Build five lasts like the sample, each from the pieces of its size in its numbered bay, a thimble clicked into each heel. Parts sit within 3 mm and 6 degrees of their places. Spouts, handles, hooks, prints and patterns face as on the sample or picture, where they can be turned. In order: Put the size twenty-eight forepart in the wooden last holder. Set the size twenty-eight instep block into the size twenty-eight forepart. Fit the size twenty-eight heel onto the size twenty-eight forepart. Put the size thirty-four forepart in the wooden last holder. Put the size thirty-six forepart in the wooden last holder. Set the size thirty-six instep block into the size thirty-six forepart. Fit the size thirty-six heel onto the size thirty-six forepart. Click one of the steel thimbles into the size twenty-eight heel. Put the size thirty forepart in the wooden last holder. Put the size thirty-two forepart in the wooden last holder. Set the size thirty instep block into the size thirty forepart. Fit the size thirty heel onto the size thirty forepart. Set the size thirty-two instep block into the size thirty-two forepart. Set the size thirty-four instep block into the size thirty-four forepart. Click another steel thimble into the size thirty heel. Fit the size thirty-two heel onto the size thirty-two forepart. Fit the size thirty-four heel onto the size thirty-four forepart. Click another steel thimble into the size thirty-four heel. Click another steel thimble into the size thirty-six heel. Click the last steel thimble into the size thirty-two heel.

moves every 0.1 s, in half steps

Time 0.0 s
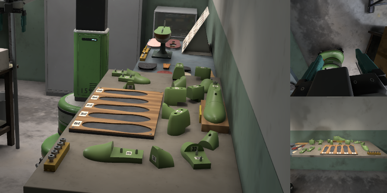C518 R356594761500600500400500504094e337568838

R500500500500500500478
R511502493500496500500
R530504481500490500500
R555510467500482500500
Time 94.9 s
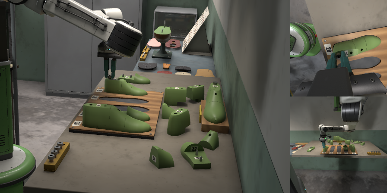C518 R471623691500600504600500490015e487567605

R500528500
R500528500
R498530500
hold
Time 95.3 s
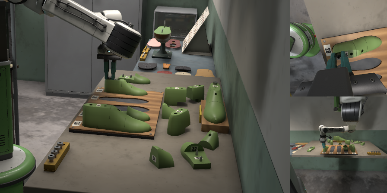C518 R471624691501600504600499490016e486568605

hold
R498508498e500500498
R496492498502502502500e503490494
R496488498e502494496
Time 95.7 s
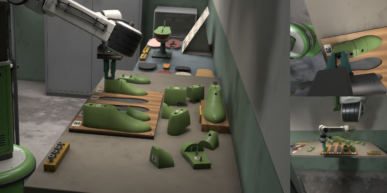C518 R471623691500600504599500490015e487567604

hold
hold
hold
hold
R498506502500500500510
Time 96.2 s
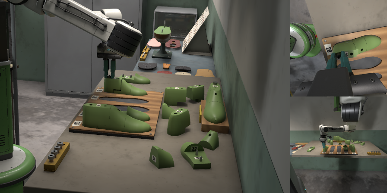C518 R471623691500600505599500490015e487567604

R498512502500500500509
R500508500
hold
hold
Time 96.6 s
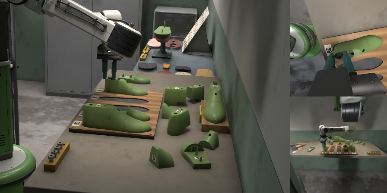C518 R471624691500600504599500490025e486568604

R500502500
hold
hold
R502480504500496500500
R505460514500490500540
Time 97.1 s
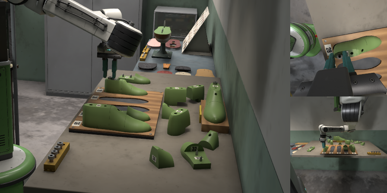C518 R471621692500600504600500492024e487567605

R515450535500472498540
R526454558498454498540
R534468579498438498540
R537488589498428498540
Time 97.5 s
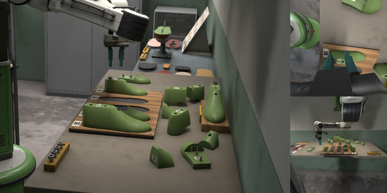C518 R477614705500600503596499528037e492558617

R539504593498426498540e517464591
R541514594498426498533
R541520594498424498500
R541526592500424498500
